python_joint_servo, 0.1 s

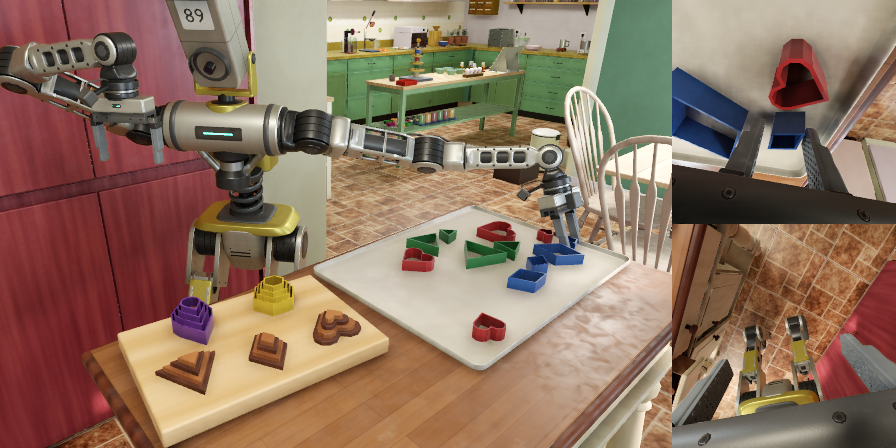R joints 127 36 -90 111 -54 98 -102, 325 -106 252, 0 0 -100, 0 -100 0, 110. L joints 129 113 -94 36 68 -74 146, 77 855 24, 30 32 -90, -72 69 0, 39. Torso joints 401. Base. Camera 1267 469 546, -91 -14 -40, -16 99 1
right.servo_j([2.215, 0.626, -1.572, 1.946, -0.942, 1.719, -1.773])
right.gripper.move(0.110)
left.servo_j([2.258, 1.977, -1.632, 0.629, 1.194, -1.299, 2.557])
left.gripper.move(0.039)
torso.move(0.401)
base.move(0.000, 0.000, 0.000)

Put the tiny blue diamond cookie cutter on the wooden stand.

left.servo_j([2.260, 1.972, -1.635, 0.622, 1.194, -1.297, 2.555])
left.gripper.move(0.023)
